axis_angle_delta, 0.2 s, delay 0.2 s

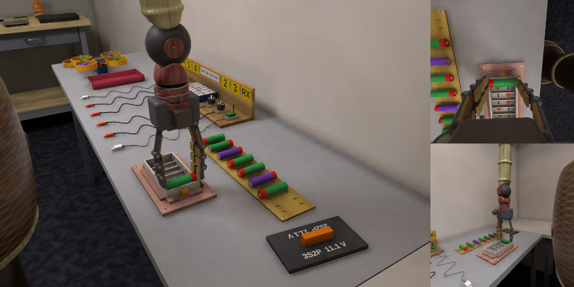R 447 -162 60, 0 0 -100, -98 22 0, 69. Camera 96 -689 463, 58 67 -47, 75 -66 -3

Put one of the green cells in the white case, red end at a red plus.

position: 0.0 0.0 0.0; gripper: 8.3
